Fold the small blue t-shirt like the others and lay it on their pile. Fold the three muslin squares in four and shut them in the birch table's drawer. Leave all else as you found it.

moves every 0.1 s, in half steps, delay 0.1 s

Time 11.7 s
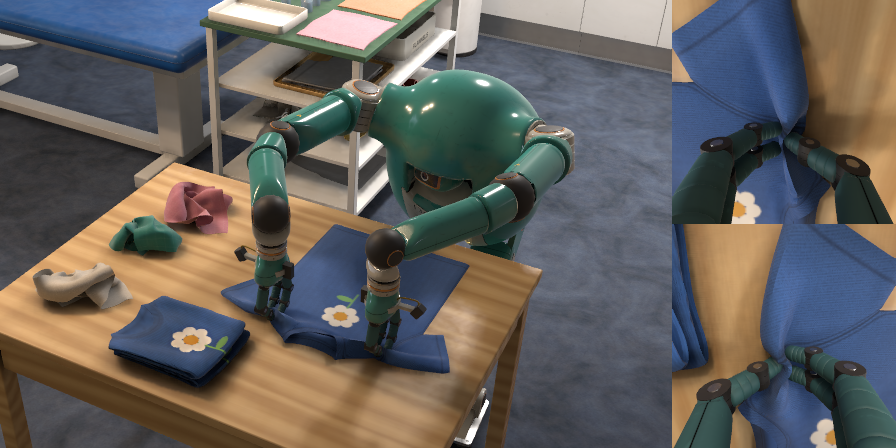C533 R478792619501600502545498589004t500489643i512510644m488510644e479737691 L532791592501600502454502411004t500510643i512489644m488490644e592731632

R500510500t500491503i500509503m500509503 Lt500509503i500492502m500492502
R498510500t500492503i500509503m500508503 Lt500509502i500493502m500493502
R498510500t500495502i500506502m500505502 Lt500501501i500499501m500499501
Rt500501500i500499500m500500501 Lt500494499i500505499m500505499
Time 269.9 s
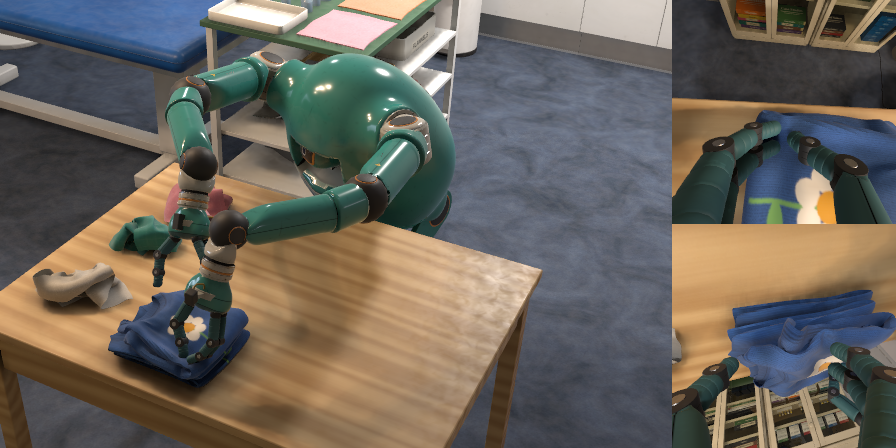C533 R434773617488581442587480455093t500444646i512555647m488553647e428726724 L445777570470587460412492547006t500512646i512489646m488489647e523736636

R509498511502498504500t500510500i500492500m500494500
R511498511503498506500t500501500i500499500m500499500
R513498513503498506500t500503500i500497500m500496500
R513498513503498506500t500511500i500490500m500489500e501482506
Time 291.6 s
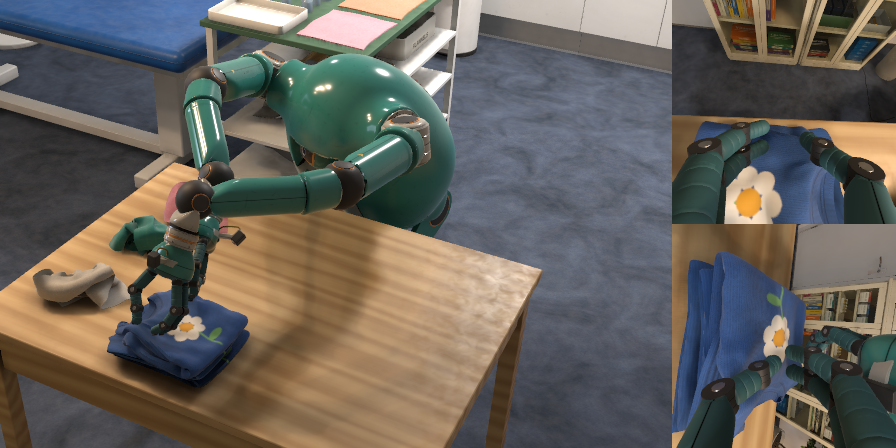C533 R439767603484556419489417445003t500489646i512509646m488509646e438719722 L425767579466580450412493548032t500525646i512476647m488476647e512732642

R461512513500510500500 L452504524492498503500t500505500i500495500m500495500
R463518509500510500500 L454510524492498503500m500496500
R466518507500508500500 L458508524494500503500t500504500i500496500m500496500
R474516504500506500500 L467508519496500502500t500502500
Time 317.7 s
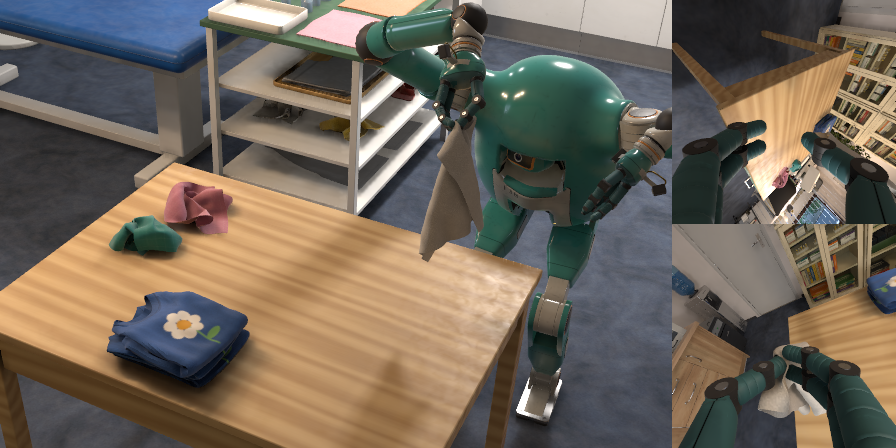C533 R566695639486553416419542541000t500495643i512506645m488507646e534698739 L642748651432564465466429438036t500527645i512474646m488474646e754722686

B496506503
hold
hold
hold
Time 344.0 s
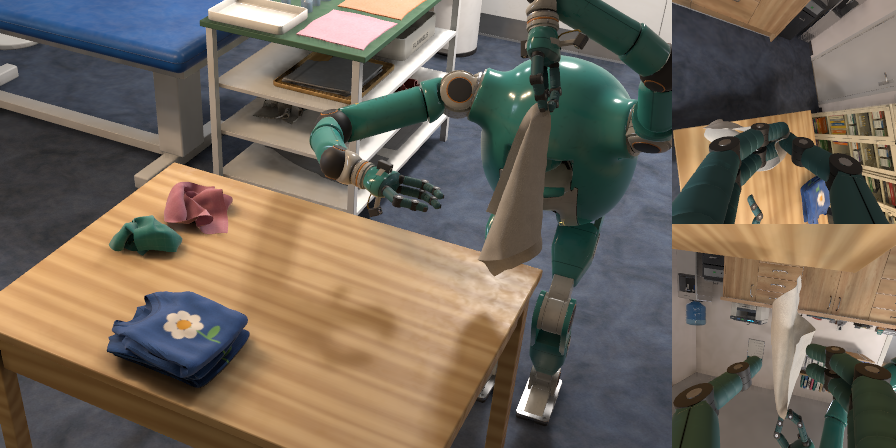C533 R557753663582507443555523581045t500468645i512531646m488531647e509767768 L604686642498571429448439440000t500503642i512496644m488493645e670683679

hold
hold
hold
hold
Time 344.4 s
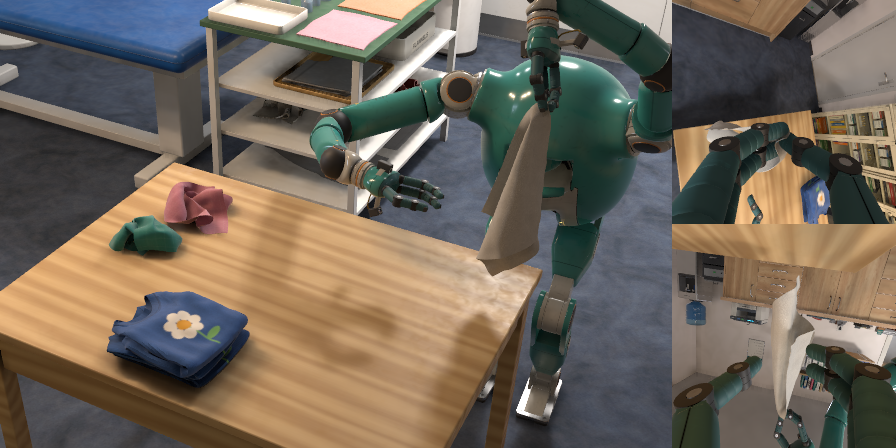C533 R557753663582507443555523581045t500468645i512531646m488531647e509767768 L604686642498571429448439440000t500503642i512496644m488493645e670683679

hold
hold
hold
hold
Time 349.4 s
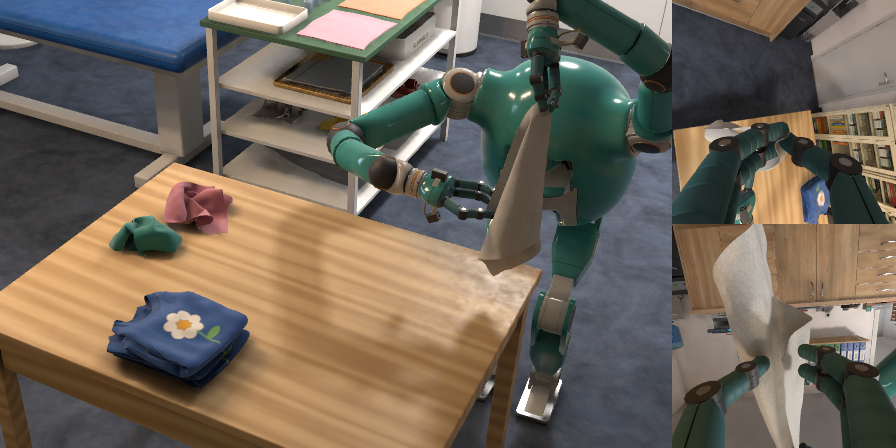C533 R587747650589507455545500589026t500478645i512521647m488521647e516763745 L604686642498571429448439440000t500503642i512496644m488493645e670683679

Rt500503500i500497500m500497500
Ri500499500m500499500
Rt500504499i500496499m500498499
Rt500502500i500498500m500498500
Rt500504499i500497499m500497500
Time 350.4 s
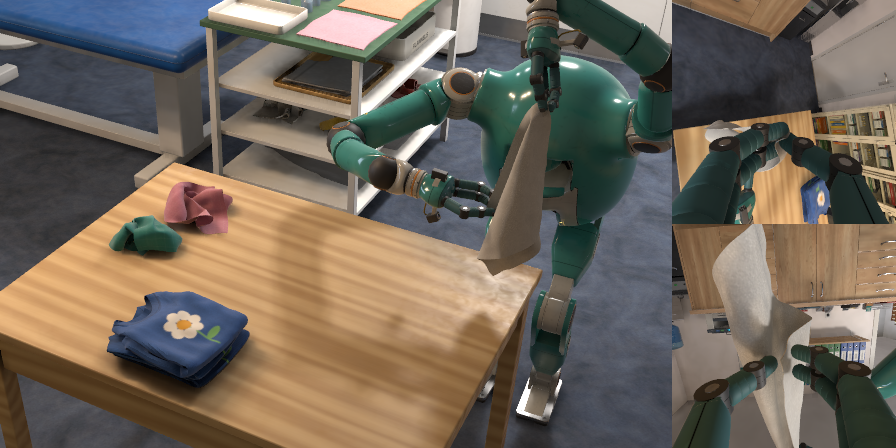C533 R587747650589507455545500589009t500487644i512513646m488514646e516763745 L604686642498571429448439440000t500503642i512496644m488493645e670683679

Rt500500501i500499501m500499501
Rt500503499i500498500m500498500
Rt500507497i500494498m500494498
Rt500501500i500499500m500499500
Rt500503499i500497499m500497499
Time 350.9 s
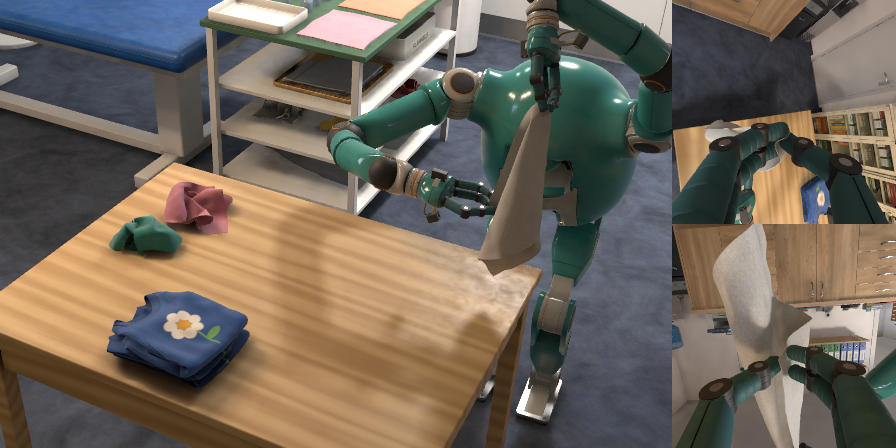C533 R587747650589507455545500589001t500492643i512509645m488510645e516763745 L604686642498571429448439440000t500503642i512496644m488493645e670683679

Rt500500502i500498501m500498501
Rm500498501
Rt500501502i500498501m500498501
Rt500503501i500496501m500496501
Rt500504500m500496500
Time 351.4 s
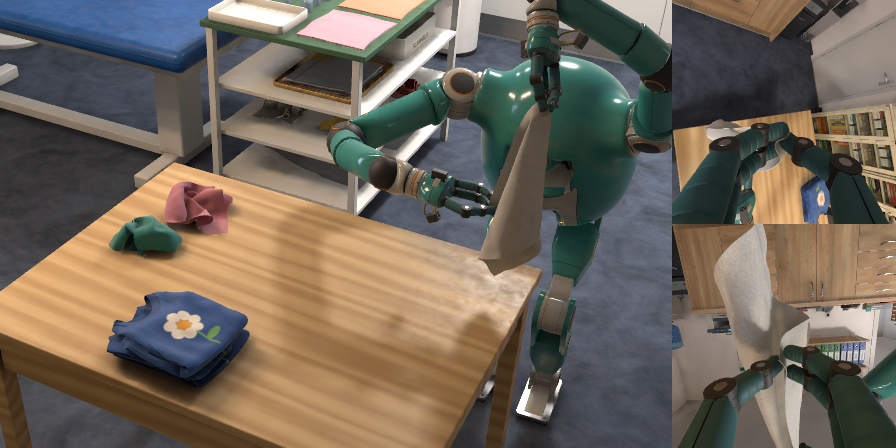C533 R587747650589507455545500589000t500492645i512507646m488508646e516763745 L604686642498571429448439440000t500503642i512496644m488493645e670683679

Rt500505500i500495500m500495500
Rt500506499i500494499m500494499
Rt500502499i500496499m500496499
Rt500509496i500492497m500493497
Rt500515492i500487494m500489494
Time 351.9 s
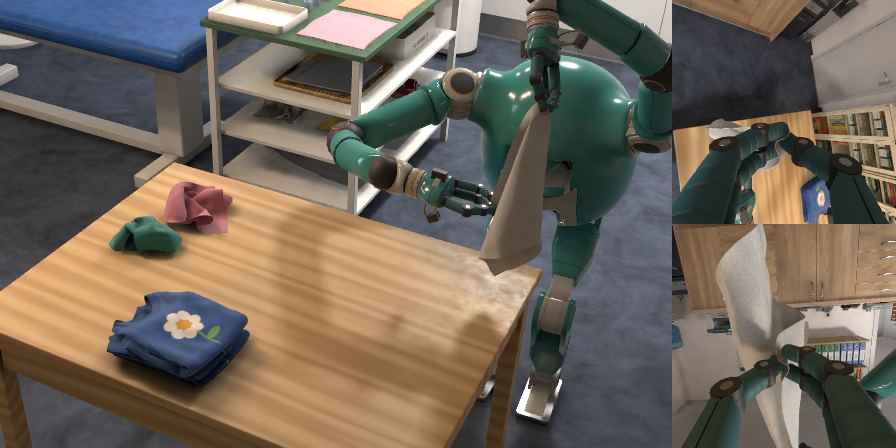C533 R587747650589507455545500589000t500493647i512505648m488506648e516763745 L604686642498571429448439440000t500503642i512496644m488493645e670683679

Rt500519490i500485492m500486493
hold
Rt500517491i500486493
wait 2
R494498504501502506500 L502500500
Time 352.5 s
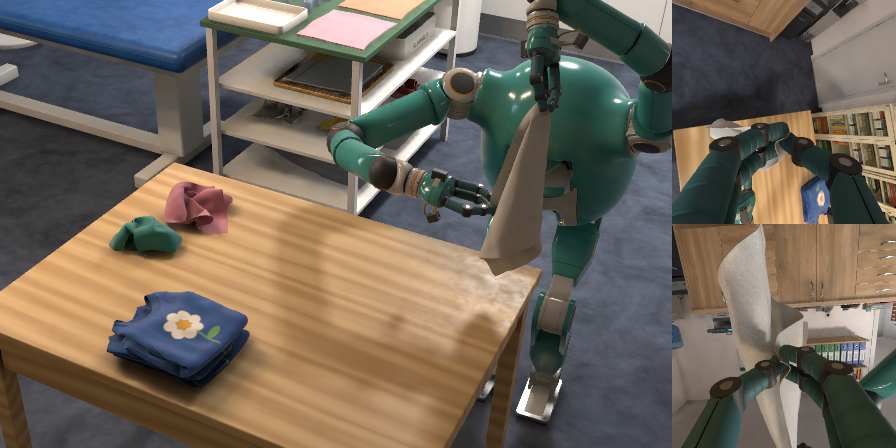C533 R587747650589507455545500589000t500495646i512503647m488505647e516763745 L604686642498571429448439440000t500503642i512496644m488493645e670683679

R487494509501504512500 L504500500
R479486516502506518500 L508500499498498502500
R473482518502508524500 L510502499498496502500
R472480520500510526500 L510502497498496502500
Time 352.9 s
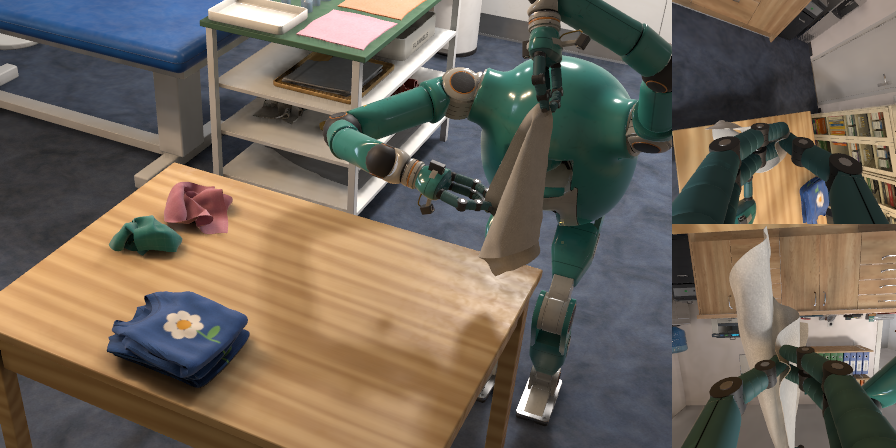C533 R583745653585518451549505587000t500495646i512503647m488505647e513755749 L606687642498570429450438440000t500503642i512496644m488493645e671683679

R474480520500510526500 L510502497
R475478518500510526500 L510502499498496502500
R477476518500510528500 L512502499
R477476518500510528500 L512504499500496502500
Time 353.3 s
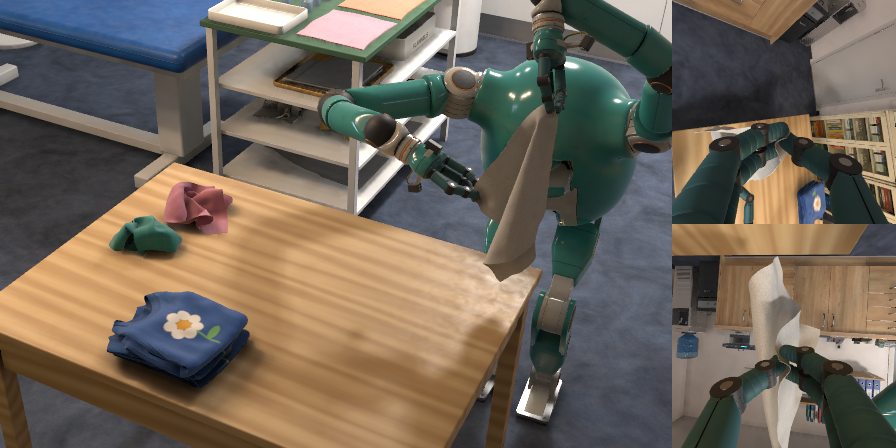C533 R577741656576534445553516583000t500495646i512503647m488505647e510744756 L608687641499569428452437440000t500503642i512496644m488493645e673683678

R479476518500508526500 L512504499500496502500
R483474515502508526500 L512504497498496502500
R485472515502510526500 L514504497498498502500
R485470515500510526500 L514504497498498502500
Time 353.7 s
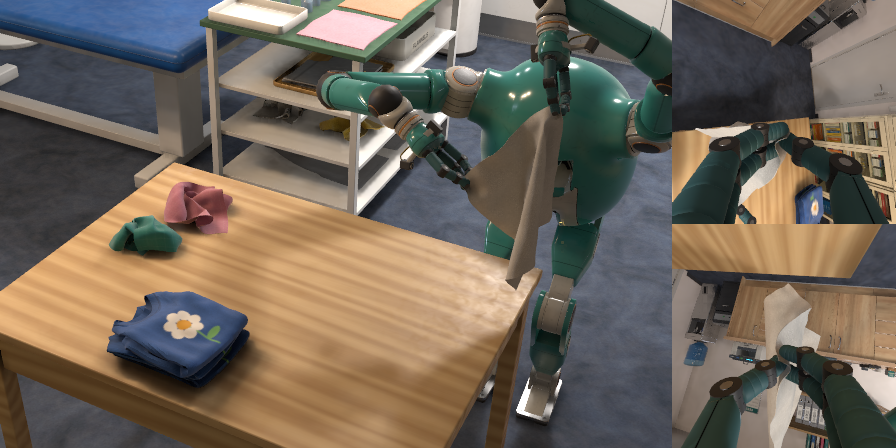C533 R573737660566547441555524580000t500495646i512503647m488504647e510736759 L610688641500569427454435439000t500503642i512496644m488493645e675684677

R483468515500510526500 L514506499498496502500
R485466515500510528500 L514508499
R485462515500510528500 L516508499500496502500
R487462515500510526500 L516508499500496502500
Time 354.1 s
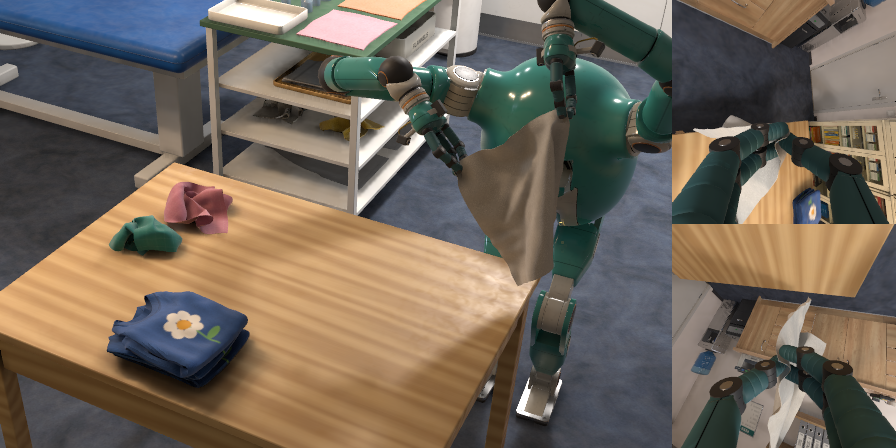C533 R569729663548559436555537575000t500495646i512503647m488504647e511726761 L614689640501568427457434438000t500503642i512496644m488493645e679684675

R489464515502510526500 L516510499498496502500
R493466513502510526500 L516512499498496502500
R497468508500510526500 L516514499i500507497
R501472508500508526500 L514514499500498502500
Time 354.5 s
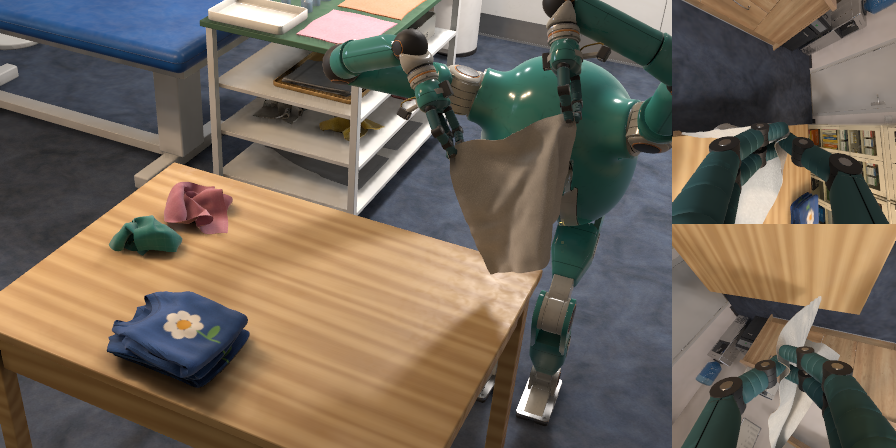C533 R566722666531567433552547571000t500495646i512503647m488504647e514718759 L618692640502567426460433438000t500503642i512496644m488493645e683686673

R504476506500508528500 L512516499498496502500
R504476506500510528500 L514518499498496502500
R504478506500510526500 L514522499500496502500
R504480506500510526500 L512526501500496502500
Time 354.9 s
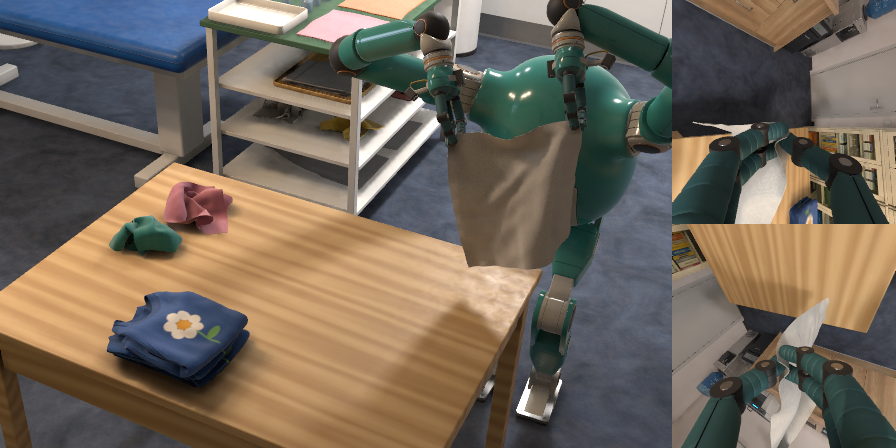C533 R567716667513572432547557568000t500495646i512503647m488504647e518712756 L620696640502567426462432438000t500503642i512496644m488493645e686687671

R504482506500510526500 L510530501498496502500
R504482506500510526500 L512534499
R506484503502510526500 L512536499500498502500
R506484503502510526500 L512538501500496504500
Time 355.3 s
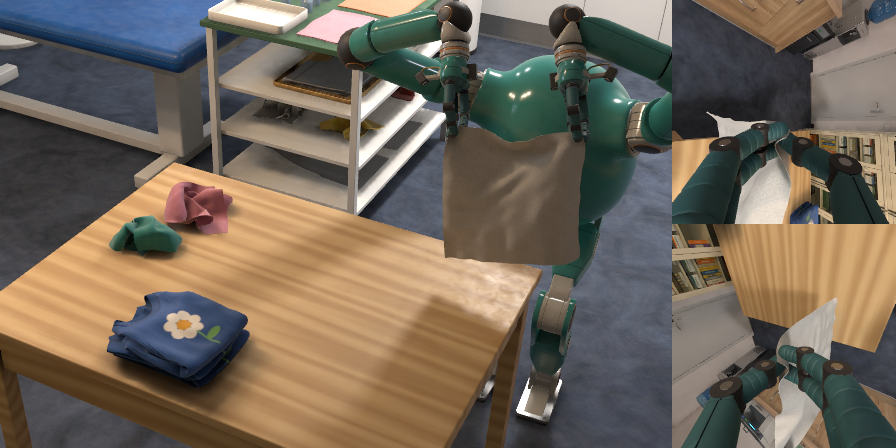C533 R567713668494573432540565565000t500495646i512503647m488504647e523706751 L623703640503566425465430437000t500503642i512496644m488493645e690690668

R504486504500510526500 L510538501
R504490504500508522500e521472492 L508532501498498502500
R504494504499506516500e516480495 L504524502
L502512500500498500500
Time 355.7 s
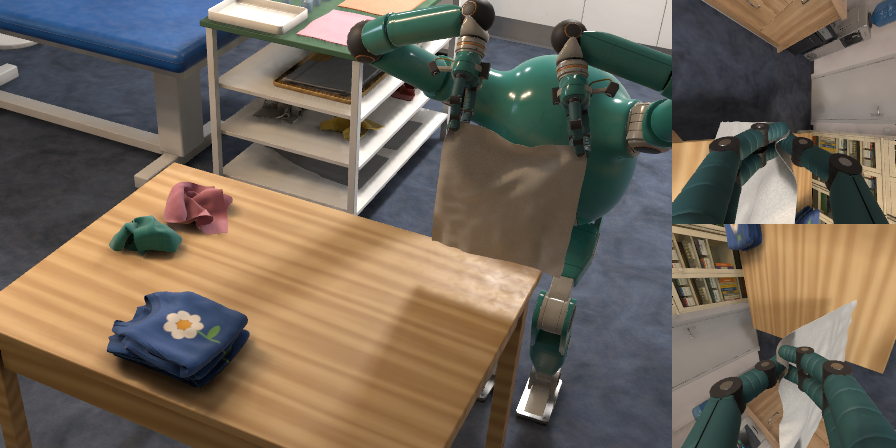C533 R568710669478571433533570563000t500495646i512503646m488504647e527700749 L625710640503565424467429438000t500503642i512496644m488493645e692693666

hold
L500500500
hold
hold
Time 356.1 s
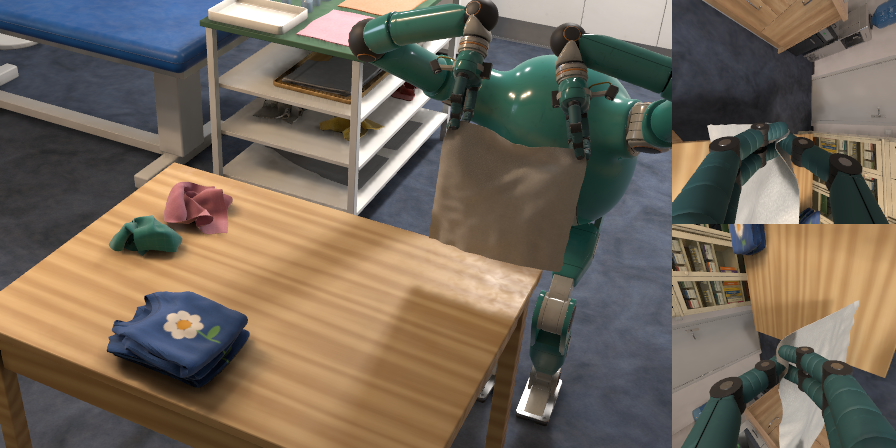C533 R568710669477570433533571563000t500495646i512503646m488504647e527700749 L625710640504565424468429437000t500503642i512496644m488493645e692693666

hold
hold
hold
hold
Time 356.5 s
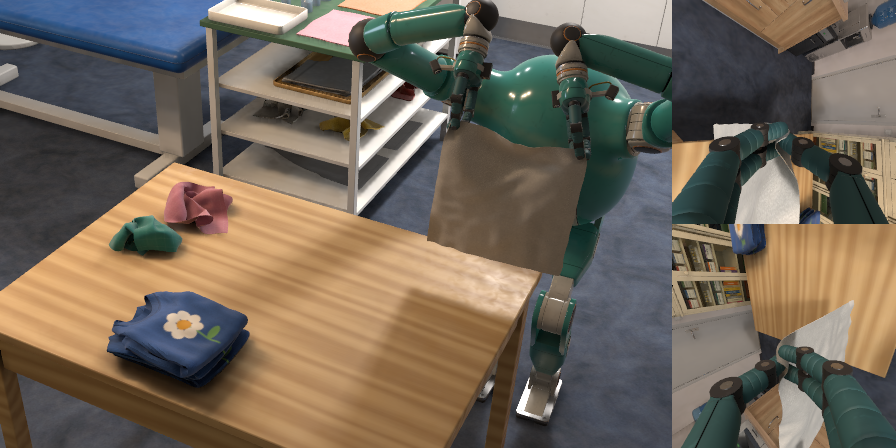C533 R568710669478570433533571563000t500495646i512503646m488504647e527700749 L625710640504565424468429437000t500503642i512496644m488493645e692693666

hold
hold
hold
hold
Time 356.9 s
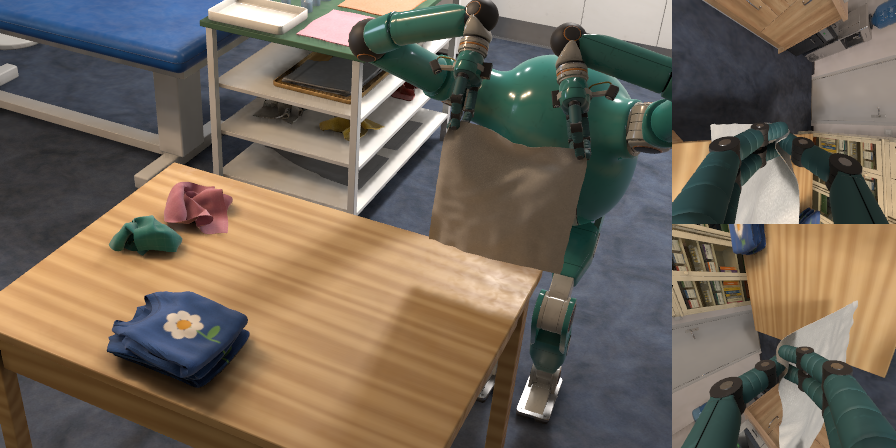C533 R568710669478570433533571563000t500495646i512503646m488504647e527700749 L625710640504565424468429437000t500503642i512496644m488493645e692693666

hold
hold
hold
B498499500
B489496500
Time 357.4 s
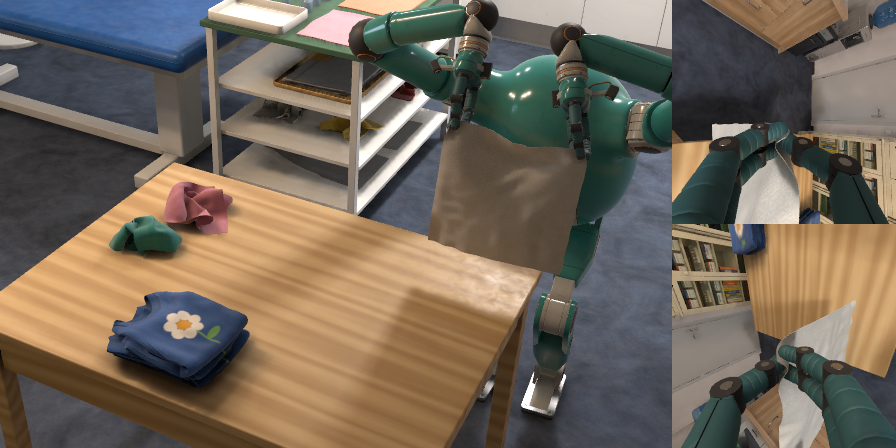C533 R568710669478570433533571563000t500495646i512503646m488504647e527700749 L625710640504565425468429437000t500503642i512496644m488493645e692693666

B474492500
R501496508 L501496508 B460488501
B452485501
B451485501
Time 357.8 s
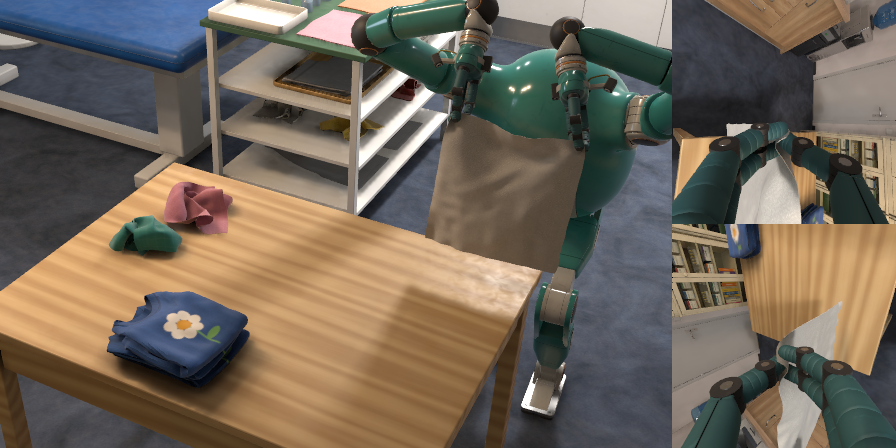C533 R571710685478570433532571563000t500495646i512502646m488504647e530700764 L628710656504565424468429437000t500503642i512496644m488493645e695693682

B457487500
B469491500
B486496500
hold
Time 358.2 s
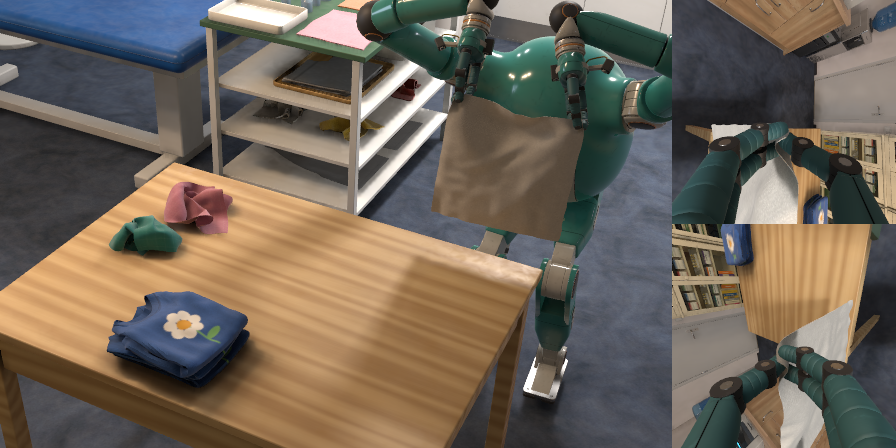C533 R573710700478570432532571563000t500495646i512503646m488504647e533700779 L630710671504565424468429438000t500503642i512496644m488493645e697693696

hold
B499500500
hold
hold
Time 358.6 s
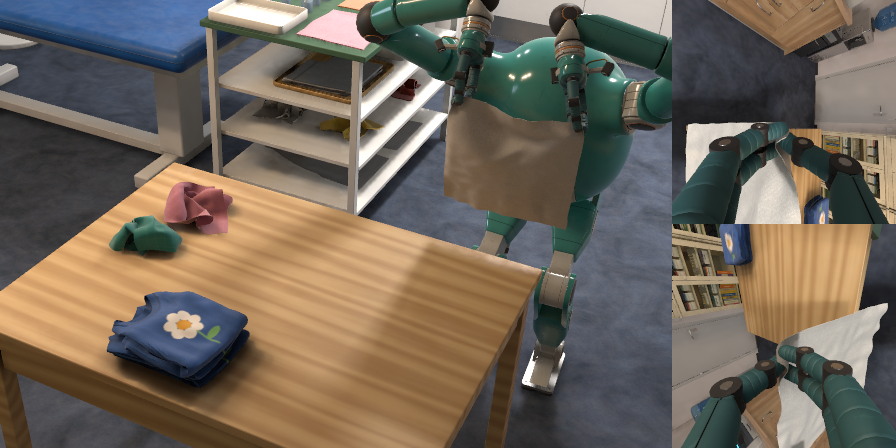C533 R573710699478570433532571563000t500495646i512503646m488504647e533700778 L630710670504565424468429437000t500503642i512496644m488493645e697693696

hold
hold
hold
hold
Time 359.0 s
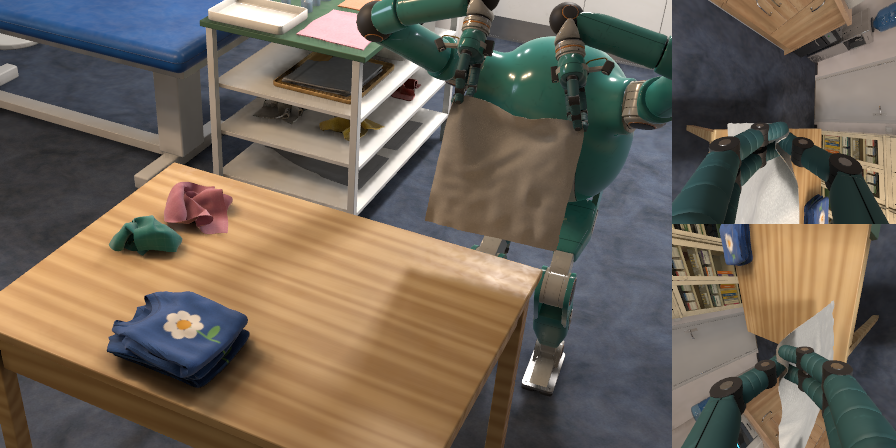C533 R573710699478570433532571563000t500495646i512503646m488504647e533700778 L630710670504565424468429437000t500503642i512496644m488493645e697693696

hold
hold
hold
hold
